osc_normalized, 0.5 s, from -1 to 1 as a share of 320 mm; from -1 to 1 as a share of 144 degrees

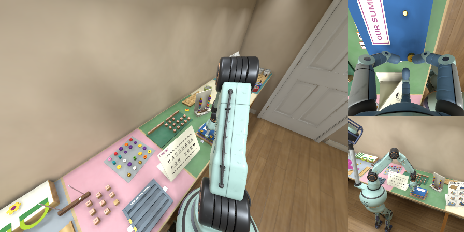R 208 -423 71, 1 -2 -100, -86 50 -1, 29, tips 0 -22 133, 19 11 133, -20 11 132. Base. Camera 28 149 741, 51 -54 -67, -73 -69 0

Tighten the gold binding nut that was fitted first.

[0.073, 0.000, 0.000, -0.001, 0.003, 0.351, 0.60, 0.000, 0.000, 0.000, 0.000, 0.000, 0.000, 0.000, 0.000, 0.000, 0.000, 0.000, 0.000]
